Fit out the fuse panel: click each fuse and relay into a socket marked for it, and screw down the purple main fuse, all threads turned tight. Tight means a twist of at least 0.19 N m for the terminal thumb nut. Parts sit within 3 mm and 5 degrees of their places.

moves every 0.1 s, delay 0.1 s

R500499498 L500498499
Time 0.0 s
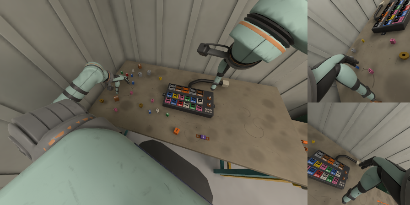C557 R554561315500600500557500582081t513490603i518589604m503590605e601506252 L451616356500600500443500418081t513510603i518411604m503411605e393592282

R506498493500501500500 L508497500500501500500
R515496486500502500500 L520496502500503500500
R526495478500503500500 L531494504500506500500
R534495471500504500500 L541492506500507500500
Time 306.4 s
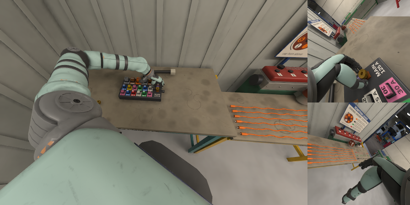C556 R648549237500600500586500550081t513490603i518589604m503590605e592498160 L505630370498600500401498488030t513482605i517439605m503440605e424556340

L500498497500462499500e491516493
L499498499501459500500
L498498501501454500500
L500498501501451500500
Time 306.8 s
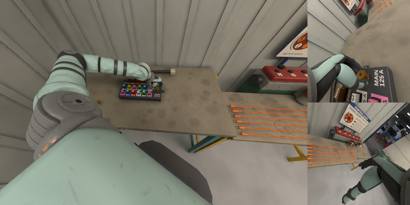C556 R648549237500600500586500550081t513490603i518589604m503590605e592498160 L505631369499600499424498435030t513482605i517439605m503440605e421559338

L500498501501450500500
L500498500501449501500
L500499499501449501500
L499499499501450501500
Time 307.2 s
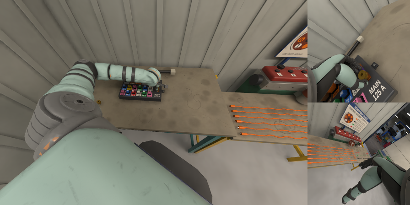C556 R648549237500600500586500550081t513490603i518589604m503590605e592498160 L505630370501600499490499400030t513482605i517439605m503440605e430570339

L499498499500457502500
L499499499500466502500
L499499499500480501500
L499498499500493501500
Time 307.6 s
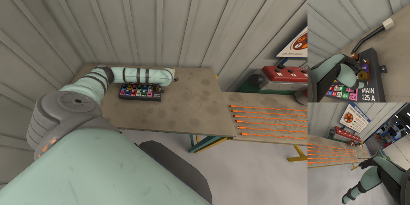C556 R648549237500600500587500550081t513490603i518589604m503590605e591498160 L505630370501600500553500415030t513482605i517439605m503440605e444577340

hold
L498499499500500500500
hold
L499499500t500498500i500501500m500501500
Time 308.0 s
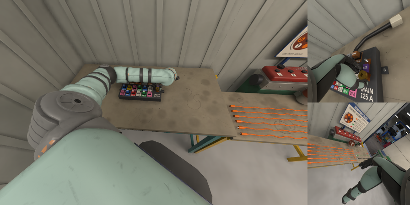C556 R648549237500600500586500550081t513490603i518589604m503590605e591498160 L505630370500600500558500419030t513482605i517439605m503440605e445577341

Lt500495500i500505500m500505500
L499500499t500495500
L499501499t500495500i500505500m500505500
Lt500501500i500505500m500504500
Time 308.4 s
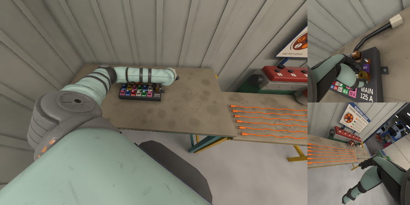C556 R648549237500600500586500550081t513490603i518589604m503590605e591498160 L505630370500600500558500419023t513479605i517443605m503443605e445577341

L499500500500510500500t500495498i500503499m500501499
L499500500500523500500t501488497i500506498m500502499
L499499499500536500500t501483495i500509497m500503499e472492497
L498499500500545499500
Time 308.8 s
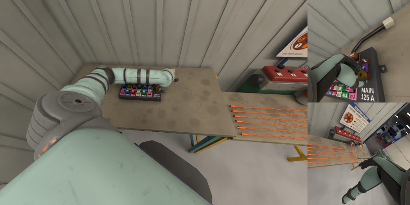C556 R648549237500600500586500550081t513490603i518589604m503590605e591498160 L505631370500600500543500410020t513478604i517445605m503446605e441577340

L498499500500549499500i500510497m501504498
L498498500500550500500
L499499500500550500500t500485496i499510497
L499499500499550499500m500504499
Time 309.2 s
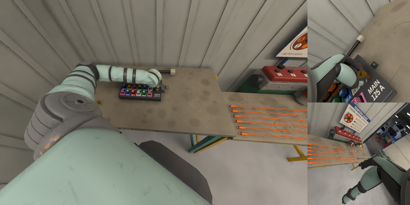C556 R648549237500600500586500550081t513490603i518589604m503590605e592498160 L505631370499600500473500404018t514476604i518445605m504446604e427570338

L499498500499548499500
L499499499499544499500e498472505
L499499500499541499500
L498498501500538499500
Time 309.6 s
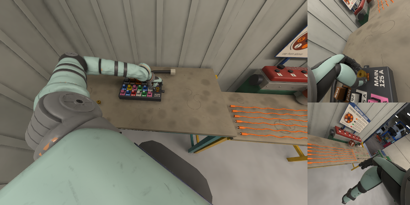C556 R648549237500600500586500550081t513490603i518589604m503590605e592498160 L505631370499600500415499447018t513476604i518445605m503445605e421559338

L499498501500537499500
L499498501500541500500
L499498500499546500500
L500498500499550499500
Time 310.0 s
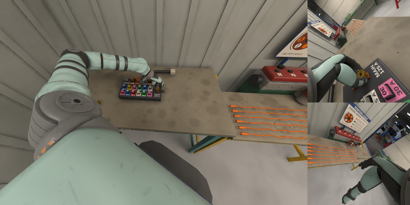C556 R648549237500600500586500550081t513490603i518589604m503590605e592498161 L505631370499600501400499504018t514476604i518444605m503446605e424559340

L500498500499551499500
L500498500500550500500
L500498499500550500500
L500498499500551501500
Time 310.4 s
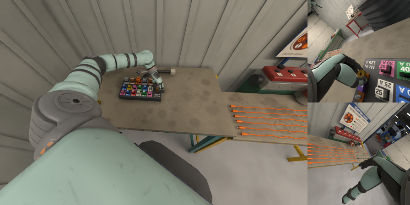C556 R648549237500600500586500550081t513490603i518589604m503590605e592498160 L505631370500600500431500572018t514475604i518444605m503445605e439566343

L500498499500551501500
L500498499500551501500
L499498499501551501500e538496500
L499498499501550500500
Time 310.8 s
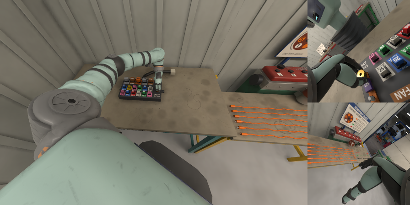C556 R648549237500600500587500550081t513490603i518589604m503590605e591498160 L505631370501600500501500600018t514476604i518444605m503445605e459568345

L499498499500550501500t499486496m501505498
L499498499500544501500
L499498499501535500500
L499498499501522500500t499486496
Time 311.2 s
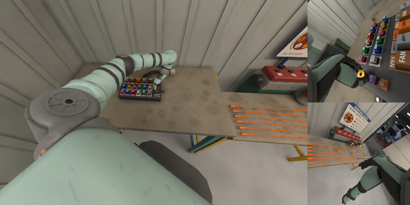C556 R648549237500600500586500550081t513490603i518589604m503590605e591498160 L505631370500600499568500573018t514476604i518444605m504445605e467567344

L499498499500509501500t499490497i500507498m500503499e503497500
hold
hold
hold
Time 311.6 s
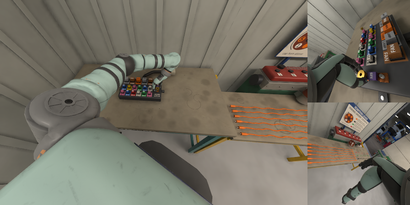C556 R648549236500600500586500550081t513490603i518589604m503590605e591498160 L505631370500600500581500558019t513477604i518445605m504445605e468566344

hold
hold
L498497499
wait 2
L499496499t500493498i499505499m500502499
L499495499500498499500t500498500i500501500m500501500
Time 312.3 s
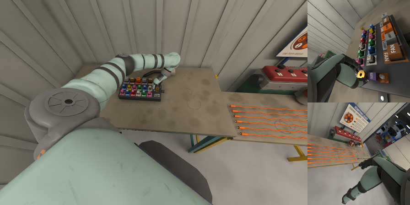C556 R648549236500600500586500550081t513490603i518589604m503590605e591498160 L505631370500600500581500558019t513477604i518445605m503445605e467566344

L498496499500487499500t500501500i500499500m500499500
L499497499500474500500t500501500i500499500m500498500
L499498499500463500500t500502500i500498500m500498500
L499498499500454500500t500502500i500497500m500497500
